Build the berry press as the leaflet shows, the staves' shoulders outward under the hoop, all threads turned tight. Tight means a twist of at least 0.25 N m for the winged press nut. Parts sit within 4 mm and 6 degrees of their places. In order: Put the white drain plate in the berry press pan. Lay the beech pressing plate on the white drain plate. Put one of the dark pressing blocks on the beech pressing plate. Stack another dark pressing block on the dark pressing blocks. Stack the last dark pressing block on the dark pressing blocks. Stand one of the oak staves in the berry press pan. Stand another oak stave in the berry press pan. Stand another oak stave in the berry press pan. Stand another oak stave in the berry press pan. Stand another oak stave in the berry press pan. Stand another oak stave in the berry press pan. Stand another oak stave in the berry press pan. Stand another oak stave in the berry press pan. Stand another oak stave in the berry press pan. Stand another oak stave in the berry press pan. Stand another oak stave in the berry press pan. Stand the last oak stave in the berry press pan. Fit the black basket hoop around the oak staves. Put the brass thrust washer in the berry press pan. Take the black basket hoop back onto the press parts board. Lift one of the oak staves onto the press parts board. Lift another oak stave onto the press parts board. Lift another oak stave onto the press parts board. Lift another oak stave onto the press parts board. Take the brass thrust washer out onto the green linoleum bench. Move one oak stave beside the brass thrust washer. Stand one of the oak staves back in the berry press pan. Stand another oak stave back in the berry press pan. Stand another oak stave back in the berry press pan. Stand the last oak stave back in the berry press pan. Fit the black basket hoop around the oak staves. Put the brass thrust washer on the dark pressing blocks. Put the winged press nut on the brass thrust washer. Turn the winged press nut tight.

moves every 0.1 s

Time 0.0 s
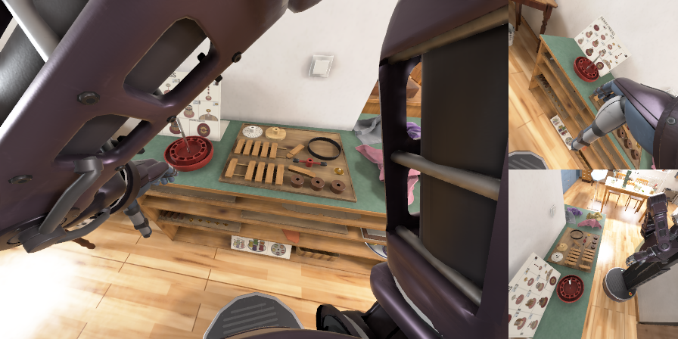C548 R458561288500600500480500598081t513490603i518589604m503590605r489590602l476588586e521485280

hold
R500497500
R500490500e500491500
R499481499e500482500
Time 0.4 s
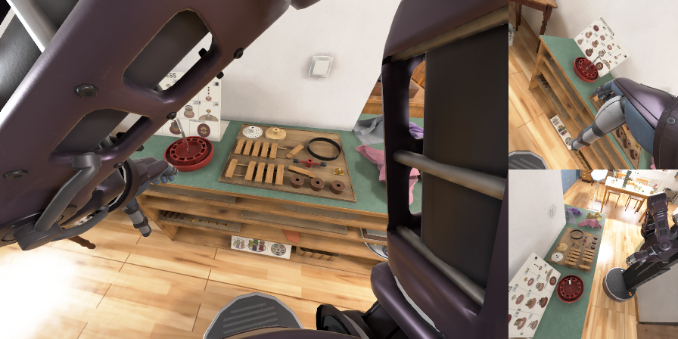C548 R458560288500600500480500598081t513490603i518589604m503590605r489590602l476588586e522486280

R499475499e500476500
R499475499e500476500
R500478500e499476500
R500487500e498483500
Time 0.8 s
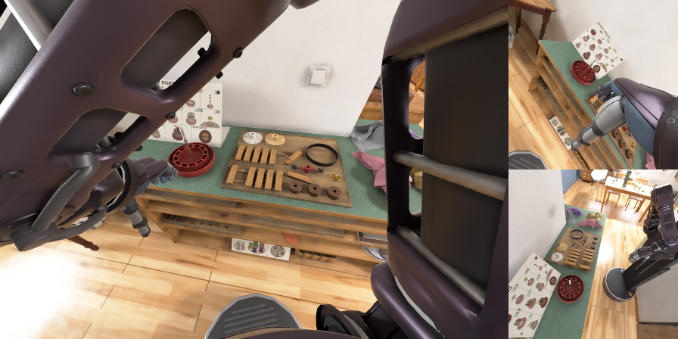C548 R458560288500600500480500598081t513490603i518589604m503590605r489590602l476588586e522486280

hold
hold
hold
hold
hold
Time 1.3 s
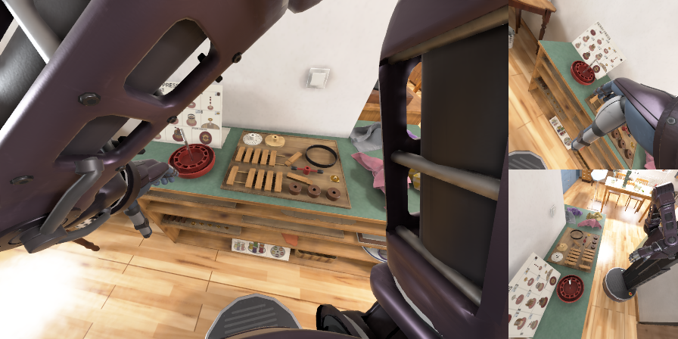C548 R458561288500600500480500598081t513490603i518589604m503590605r489590602l476588586e521485280

B502502498
B508507493
B516515486
B524522479
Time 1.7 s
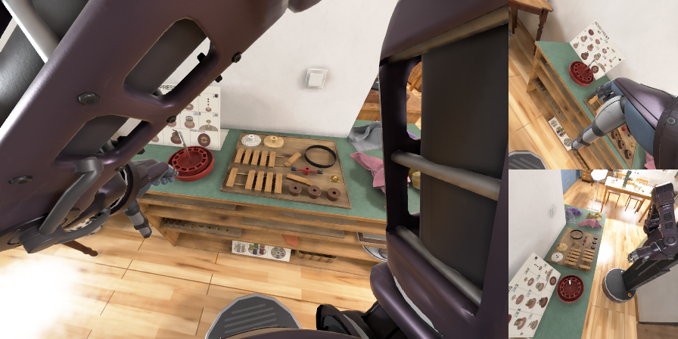C548 R457561288499600500480500598081t513490603i518589604m503590605r489590602l476588586e521485280

R495501503 B531529473
B537535468
B543539463
B547542459
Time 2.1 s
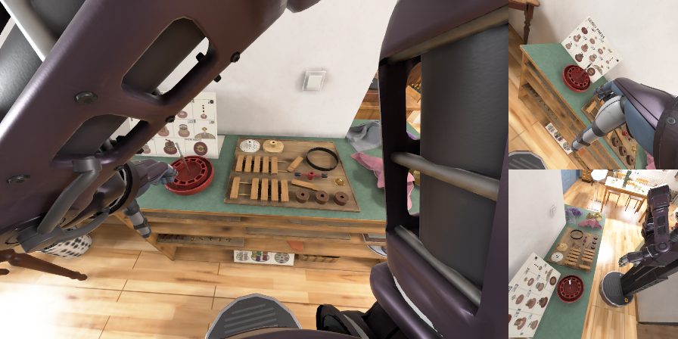C548 R458561288500600500480500598081t513490603i518589604m503590605r489590602l476588586e523485279

B550545457
B552547456
B553547455
B551545456
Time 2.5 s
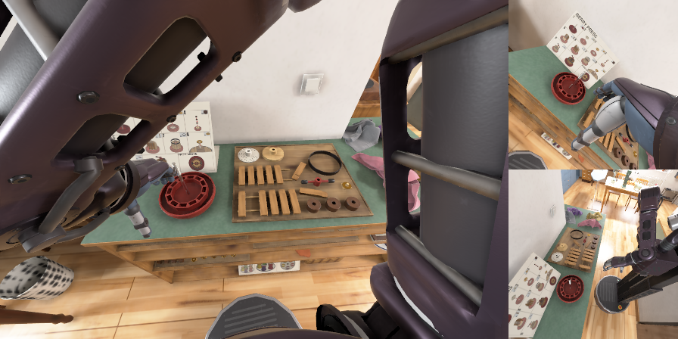C548 R458561288500600500480500598081t513490603i518589604m503590605r489590602l476588586e524485278

B548543458
B545541461
B539536466
B533530472
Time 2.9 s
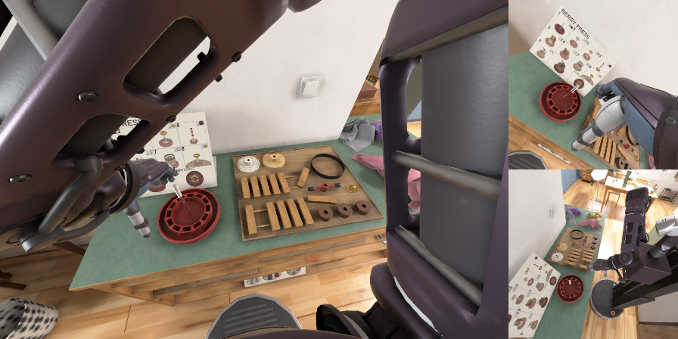C548 R458561288500600500480500598081t513490603i518589604m503590605r489590602l476588586e522485279

B526524478
B518517484
B510510490
hold
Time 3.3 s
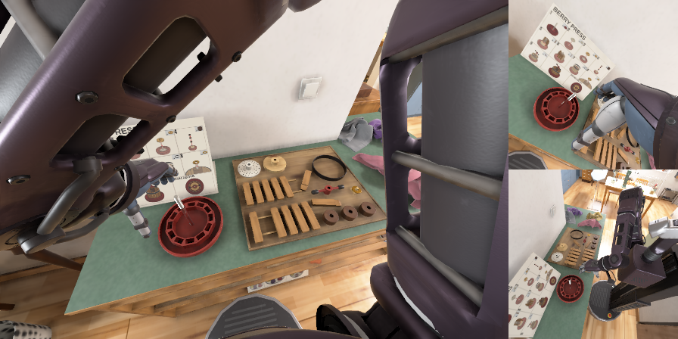C548 R458561288500600500480500598081t513490603i518589604m503590605r489590602l476588586e522485279

hold
hold
hold
hold
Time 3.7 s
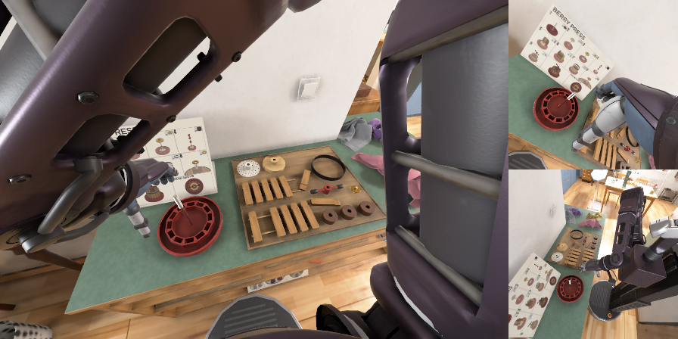C548 R458561288500600500480500598081t513490603i518589604m503590605r489590602l476588586e521485280

hold
hold
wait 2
Rr500495501l500499500
Ri501500500m501500500r500472498l501485506
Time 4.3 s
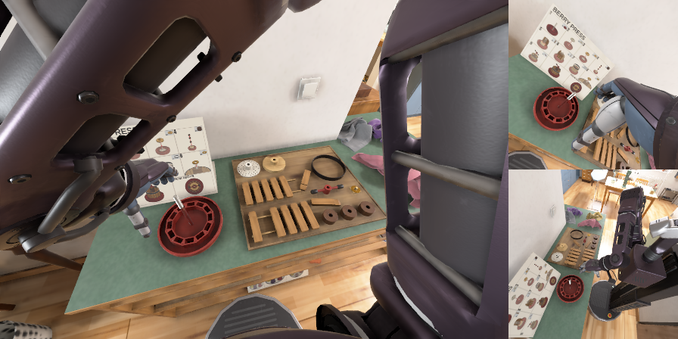C548 R458561288500600500480500598081t513490603i518589604m503590605r489589602l476587586e521485280

Ri502500500m502500500r501448478l504459500
Rr502454460l506448479
Rr501475459l504464462
Rr501494478
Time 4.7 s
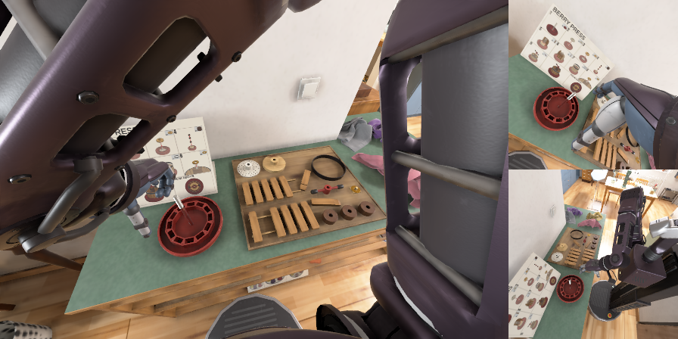C548 R458561288500600500480500598081t513490603i520589604m505590605r491534566l482533568e521485280

Rl500500484
Rr500500498l501500496
R499500499r500500496l501500496
R496501497498498502500
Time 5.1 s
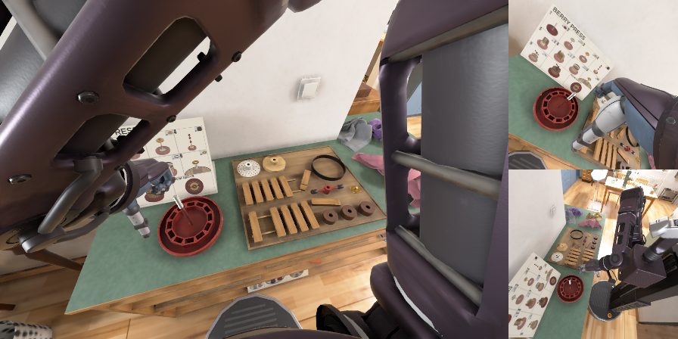C548 R458561288500600500480500598081t513489603i520589604m505590605r492533558l482533552e521485280

R489502491495495505500r500500498l500500498e500500501
R481503484491492509500e500500501
R474503476487489512500e500500500
R468501468484485516500e501502503
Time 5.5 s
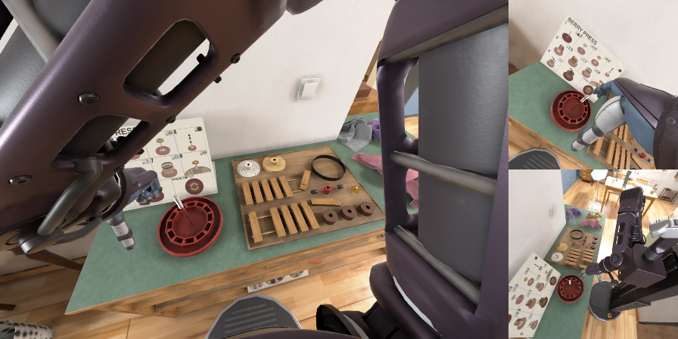C548 R451562282490599489470508595081t513489603i520589604m505590605r492533556l482533550e521486280

R464496460481482520500e501502503
R462489454478480523500e501502504
R464482448475478524500e501502505
R468473445474477526500e502503505
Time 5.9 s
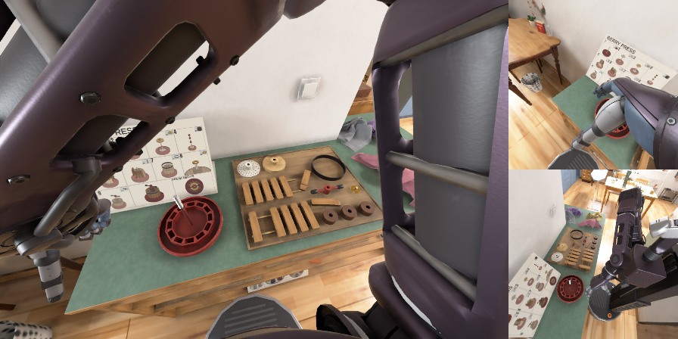C548 R437558264472586458443521580081t513489603i520589604m505590605r492533556l482533550e521486281

R473465445474477527500e502503505
R481459447475478527500e502503505
R489456452476479525500e501502505
R496456458477480523500e501502504
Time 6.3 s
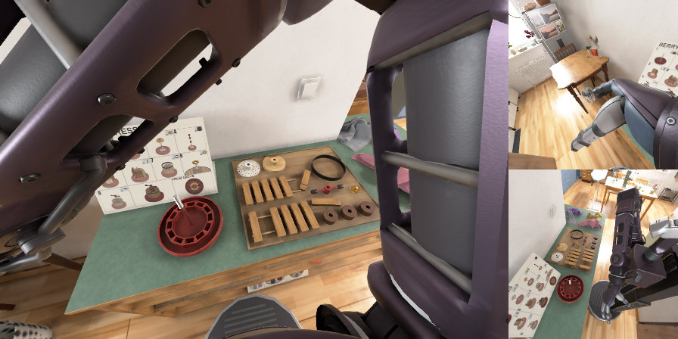C548 R429543242465555424417519552081t513489603i520589604m505590605r492533556l482533550e521487283

R500457467479483522500e501502503
R504462475483485518500e501502503
R505470482487489514500e501502503
R504479488491492509500e500501503
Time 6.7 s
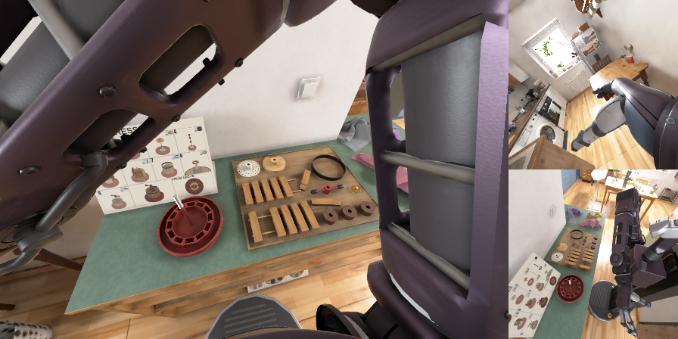C548 R430527231472528408405507531081t513489603i520589604m505590605r492533556l482533550e522488284

R502489494494496505500
hold
R500500500
hold
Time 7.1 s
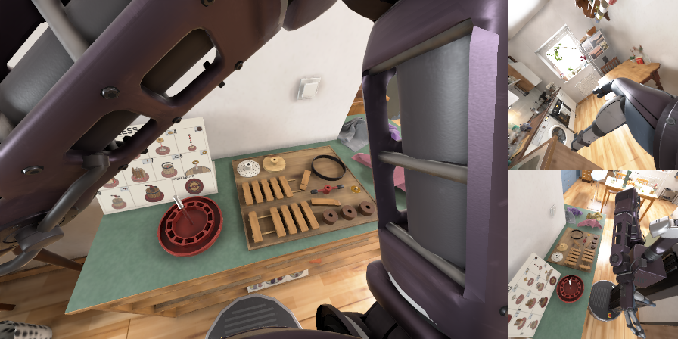C548 R431524230475522406404504527081t513489603i520589604m505590605r492533556l482533550e522488284

hold
R502504505501501500500t500504501i500495501m500495500
R505509513502502499500t500512501i500485501m500488500
R511516525503504499500m500488500
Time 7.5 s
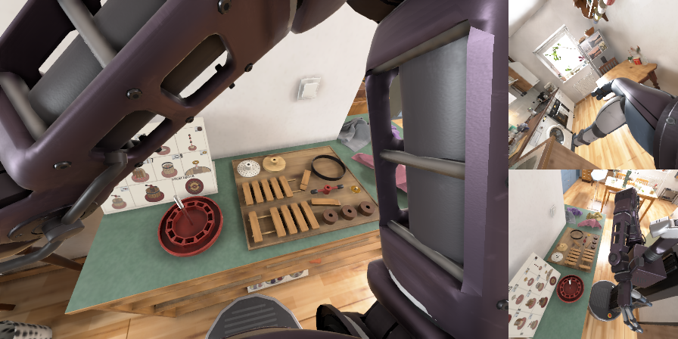C548 R432527233473523407404504529070t513497605i520578606m505581605r492533556l482533550e523488286

R515522536505505498500t500512500i500489500m500488500e519505513
R520528546507506497500t500504500i500496500m500495500e525507516
R522533552508507496500t500506500i500497500m500495500e527510518
R524536555508508496500t500505500m500498500e530516523
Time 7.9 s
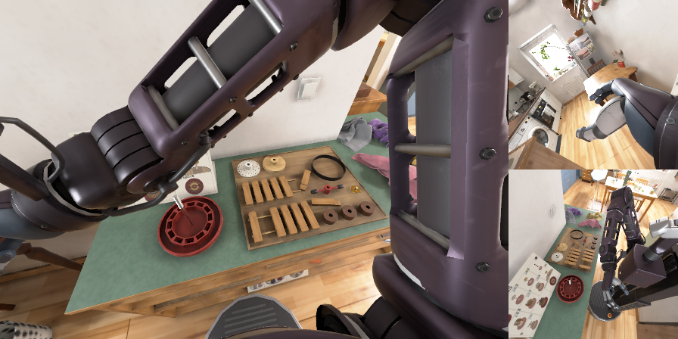C548 R439536249467531411407505536055t513505605i520572605m505574605r492533556l482533550e531491292

R524536556508508495500t500512500i500495500m500495500r500501498l500500498e531521526
R524537556508509495500t500504500i500498500m500498500r500501499l500500499e530519521
R524536557508509495500t500498500i500501500l500500501
R523537555508508495500i500502500r500500501l500500501
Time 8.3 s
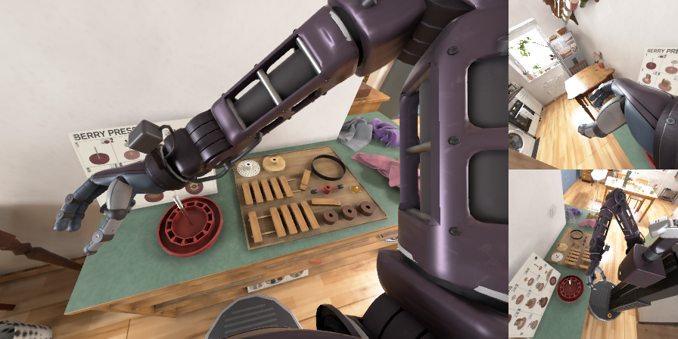C548 R448550271459541419412505547046t513511605i520569605m505570605r492534555l482533549e543498300

R523536555508508495500
R523536555508508495500t500499500
R523535555508508495500e514514510
R522535555508508494500e514518512
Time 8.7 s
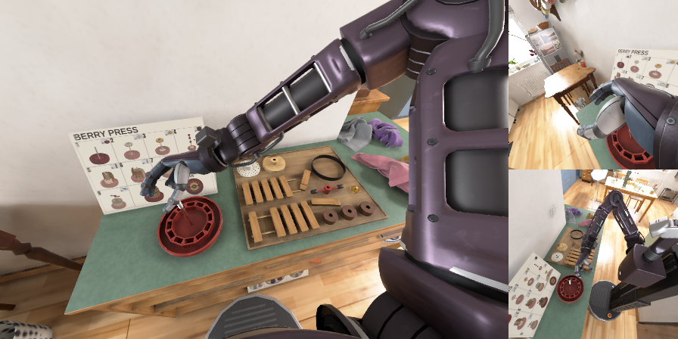C548 R458566296453553429419505558050t513508605i520570605m505570605r492534555l482533550e549503303

R522536556508509494500e514521513
R523536556507509494500e512522513
R523536555507508494500e508521512
R523536555507508494500e503520511
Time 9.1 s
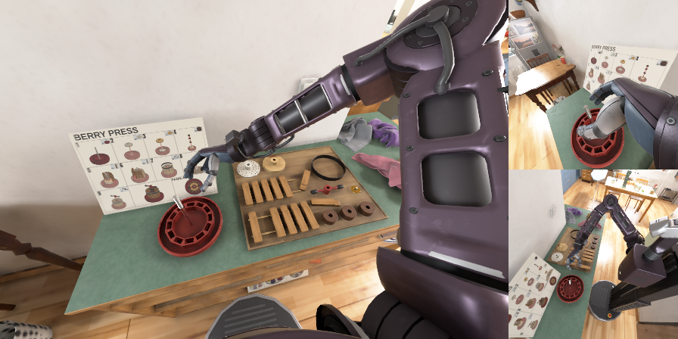C548 R467581318450563440426505567050t513508605i520570605m505570605r492534555l482533550e553511308

R523536555508508494500e503522511
R522536555508508494500e505526512
R523536556507508494500e506531513
R522535555507508494500e502532513
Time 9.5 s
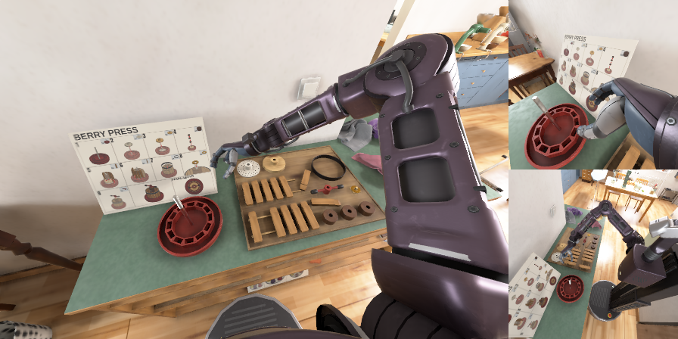C548 R475595340450571451433504574050t513508605i520570605m505570605r492534555l482533550e555521313

R522535555507509494500e500533512
R522535555507509494500e496533511
R522535555507508493500e492536511
R522535555507508493500
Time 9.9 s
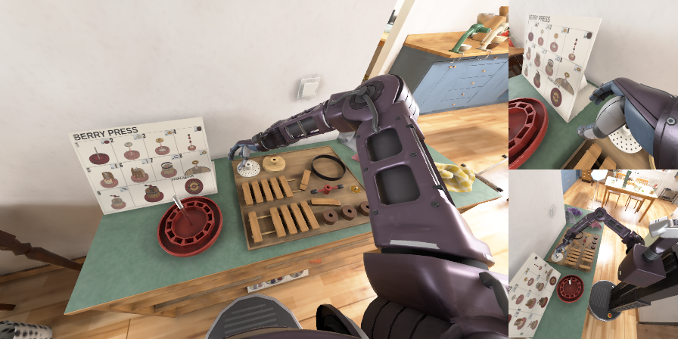C548 R484609363452579463442503581050t513508605i520570605m505570605r492534555l482533550e553534317

R521535555507508493500
R519532550506508494500
R516527542506507495500
R511520531505505496500
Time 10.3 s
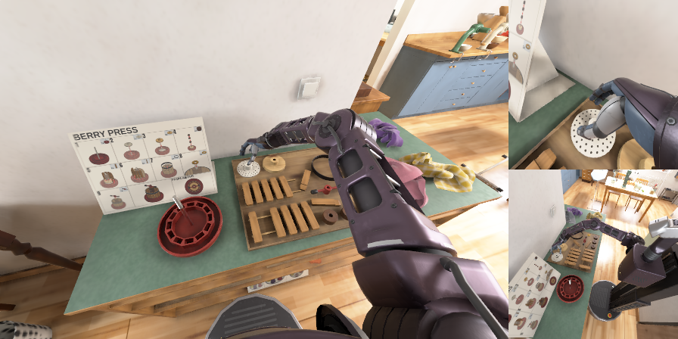C548 R492622381455585473450501586050t513508605i520570605m505570605r492534555l482533550e546550320

R507512520
R502505510502502499500
hold
hold
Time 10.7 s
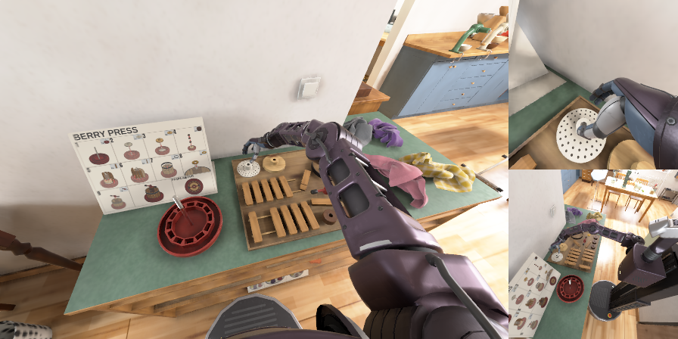C548 R494624386456586476452500587050t513508605i520570605m505570605r492534555l482533550e542557320

R498499498500500500500
hold
hold
R500506497
R500513495
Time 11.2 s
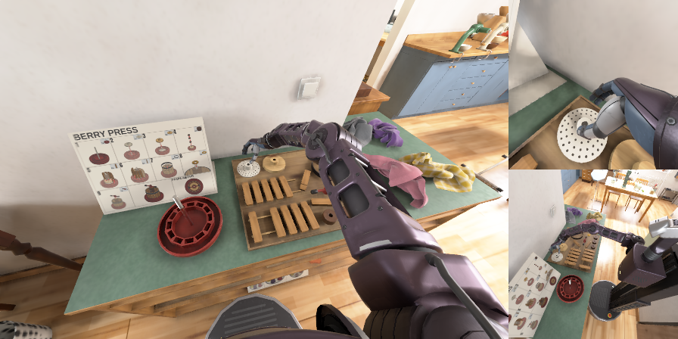C548 R494626385456586476451500587050t513508605i520570605m505570605r492534555l482533550e542557320

R500521494
R499523495
R499521496
R499514497
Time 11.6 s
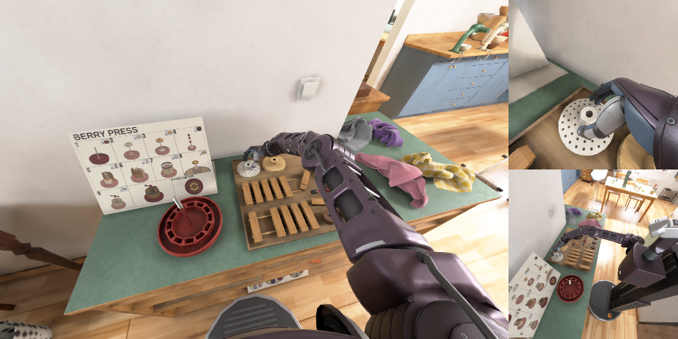C548 R494634384456586475451500587050t513508605i520570605m505570605r492534555l482533550e541564319

R500507498
hold
hold
R499499499
Rt500505500i500495500m500495500
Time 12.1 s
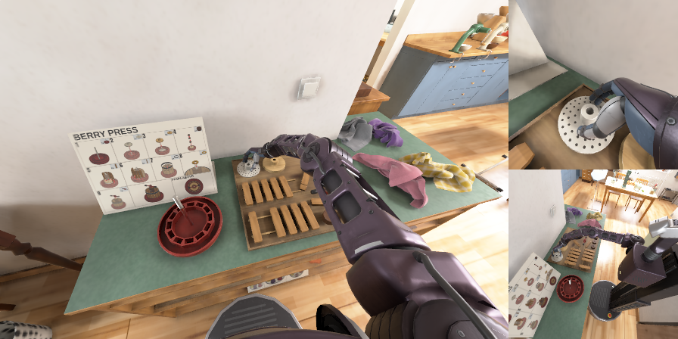C548 R494635384456586476451500587049t513508605i520570605m505570605r492534555l482533550e541566319

hold
Rt500505500m500495500
Rt500504500i500495500m500495500
Rt500504500i500495500m500495500
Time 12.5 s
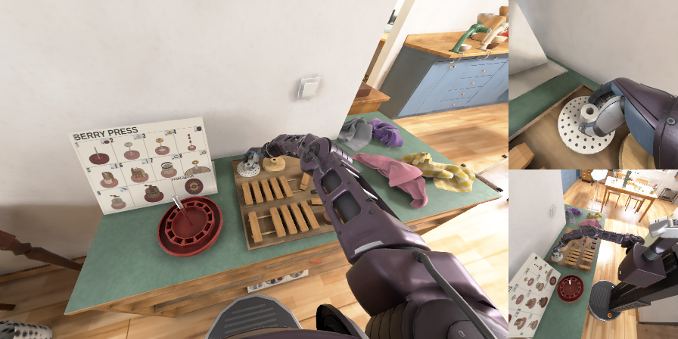C548 R494635384456586476451500587037t513514605i520564606m505563605r492534555l482533550e541566319

Rt500504500i500495500m500495500
Rt500504500i500495500m500495500
Rt500504500i500494500m500495500
Rt500504500i500494500m500495500
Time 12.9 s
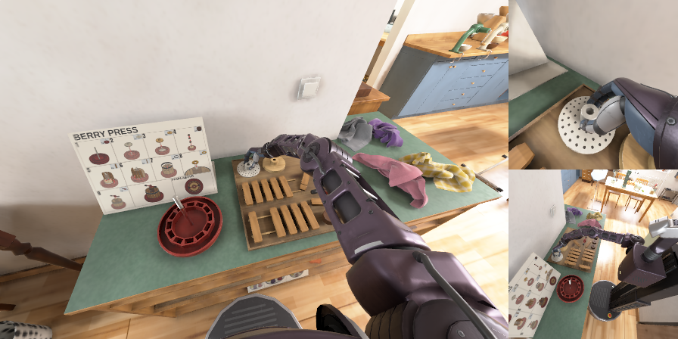C548 R494635384456586476451500587026t513518605i520557606m505558606r492534555l482533550e541566319

Rt500505500i500494500m500497500
Rt500501500i500499500m500499500
Rt500508498i500496499m500496498r500500499
Rt501515496i499493498m500493497r500500497l501500498
Rt501520494i499491497m500491496
R499496499l501500498
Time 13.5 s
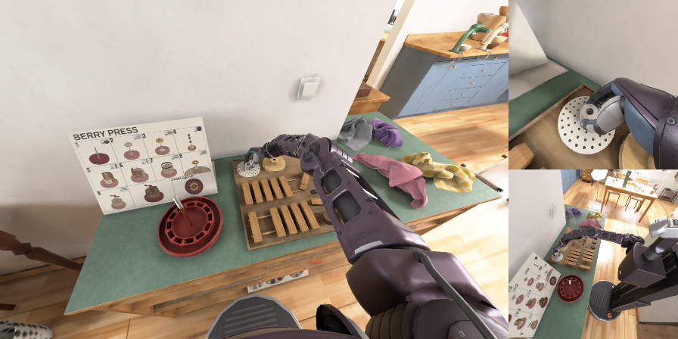C548 R494635384456586476451500587023t513520604i520555606m505556605r492534553l482533548e541566319

R499491499t502519495i499490497m499490497r500500498l500500498
R500481499r500500498
R500471499i498490497r500500498l500500498
R500467499
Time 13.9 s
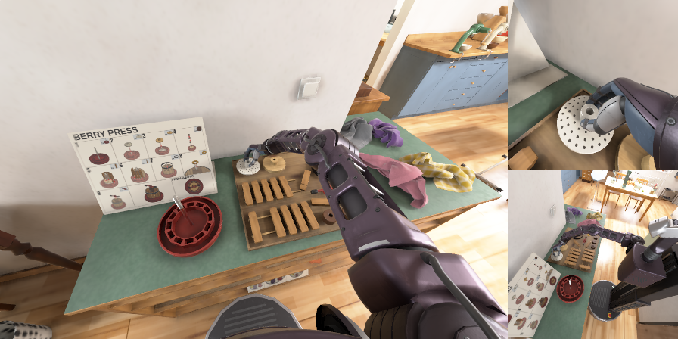C548 R494629384456586476452500587022t513520604i520555605m504555605r492534551l482533546e543559320

R499471499r500500498l501501498
R499481499
hold
R499497499r500501498l500500498
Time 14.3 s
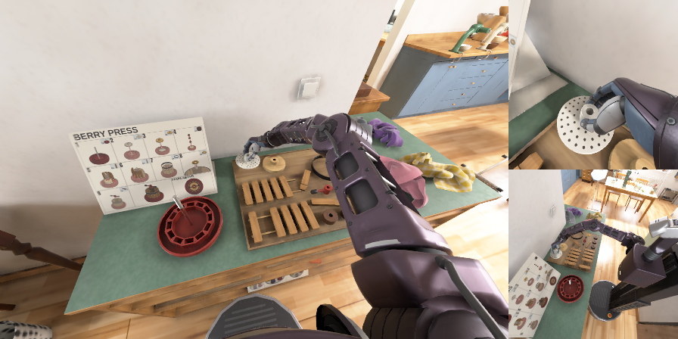C548 R494621384456586476452500587022t513520604i520555605m504555605r492534549l483534545e545552320

hold
hold
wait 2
R499499497r499501499l500501500
hold
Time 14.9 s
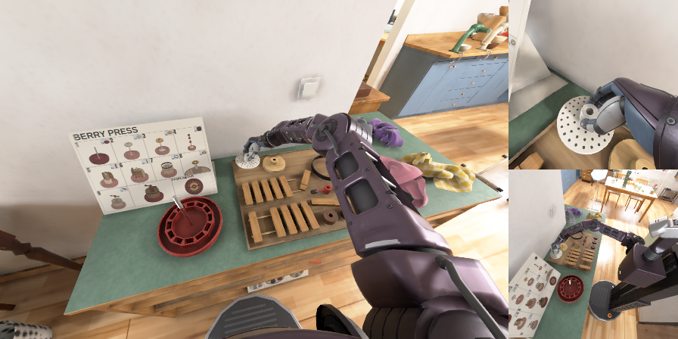C548 R493621384456586476451500587022t513520604i520555605m504555605r492535547l482534543e545552320

hold
hold
R500496493501501501500
R499493486502503502500
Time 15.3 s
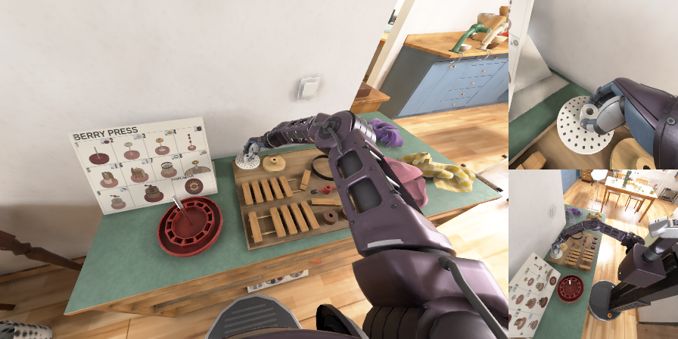C548 R494621382455586477452499588022t513520604i520555605m504555605r491535547l482535543e546551320

R497487475502505504500
R493481467502505504500
R488475458502505504500
R482470453502504503500
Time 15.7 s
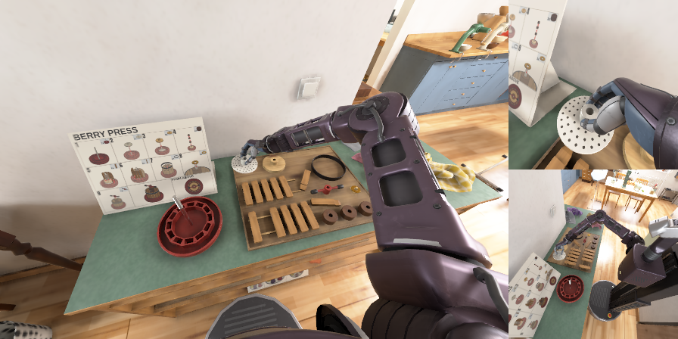C548 R491615372450585482458494591022t513520604i520555605m504555605r491535547l482535543e558541317

R478468451e522475489
R475467451500499500500e515480491
R473469452499497498500e510485493
R471469453499497497500e507490495
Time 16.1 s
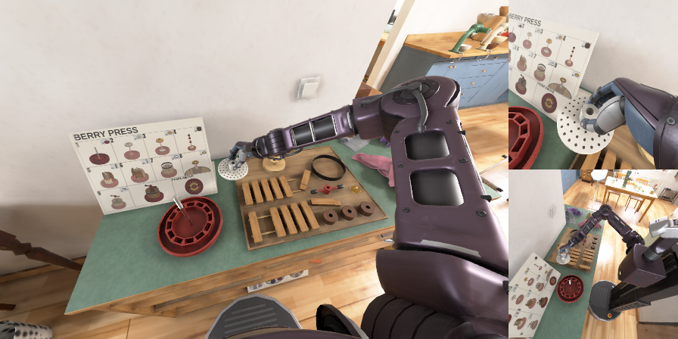C548 R481601351450585483459493591022t513520604i520555605m504555605r491535547l482535543e566533314

R470469453500496497500e499489497
R468470453500496496500e490484499
R465472455500496496500e478480501
R462474456499496496500e470476501
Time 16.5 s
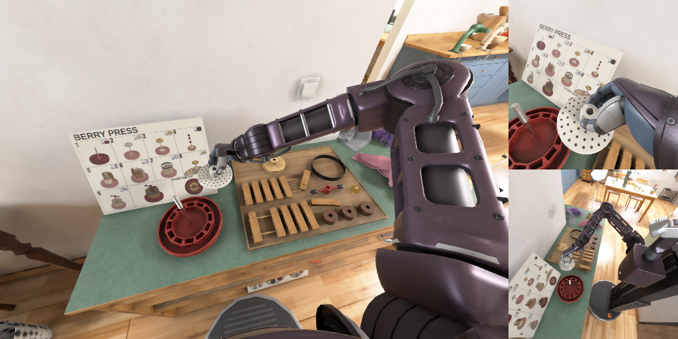C548 R469590334455587481454495589022t513520604i520555605m504555605r491535547l482535543e563528313

R458478458499497496500e462476501
R457481460499497496500
R458487465499498497500
R463493471499499498500
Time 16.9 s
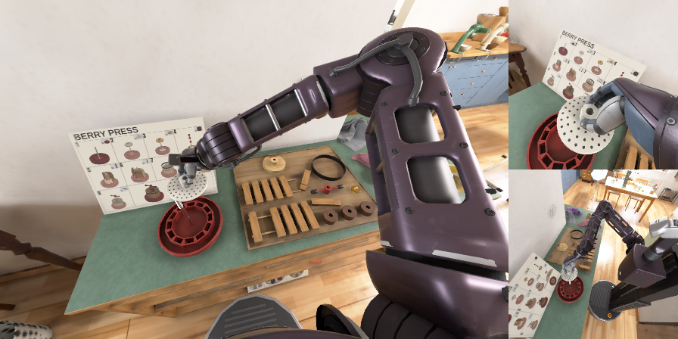C548 R454583320460589479451499587022t513520604i520555605m504555605r491535547l482535543e548520314

R472501479
R481505486
R490506493
R496505497
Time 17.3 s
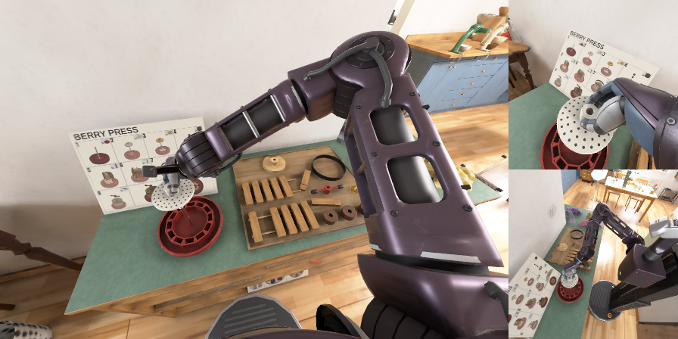C548 R448585315460589479452499587022t513520604i520555605m504555605r491535547l482535543e538521314

R499504499
R500502499
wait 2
R499500499
R498502500
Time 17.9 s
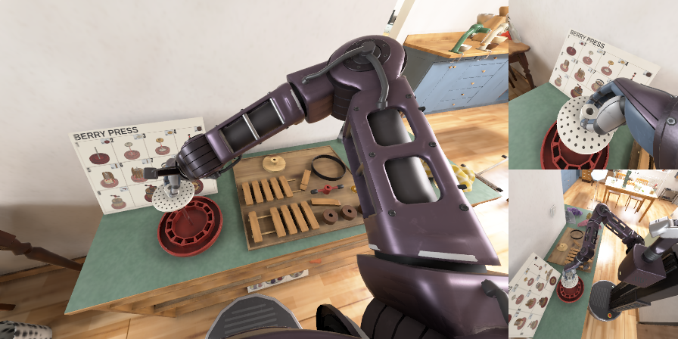C548 R448586315460589478451499587022t513520604i520555605m504555605r491535547l482535543e538522315

R497503500500500499500
R497504500
R498504500
R499505500
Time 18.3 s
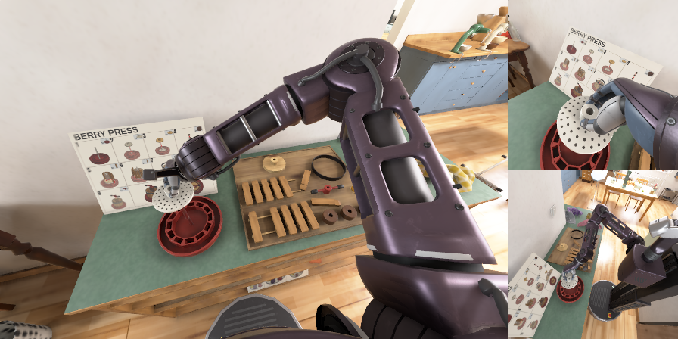C548 R447588315461589478451500587022t513520604i520555605m504555605r491535547l482535543e537523315

R499505499
R499505499
R499505499t501519495i498489497m501492497r500501500
R500505499
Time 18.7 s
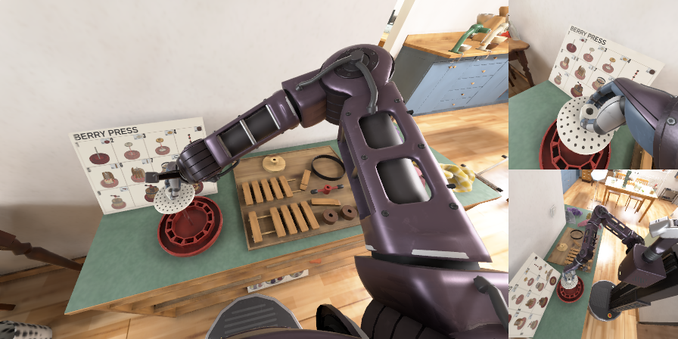C548 R447589315461589478451500587022t513520605i520555605m504555605r491535547l482535543e537524316

R499504499
hold
hold
hold
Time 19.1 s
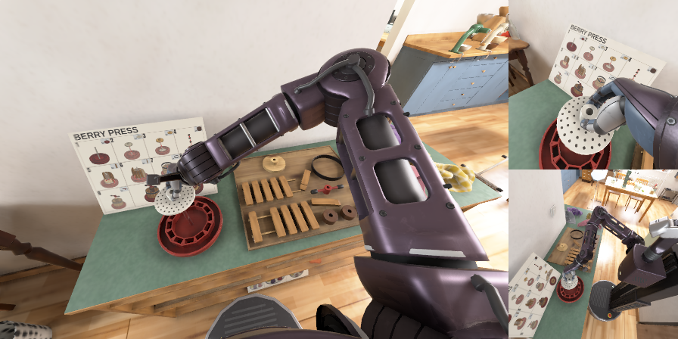C548 R447591315461589478451500587022t512520605i519554606m505555605r491536547l482535543e536525316

R500506500e499502501
R500513500
R499524500
R499533499
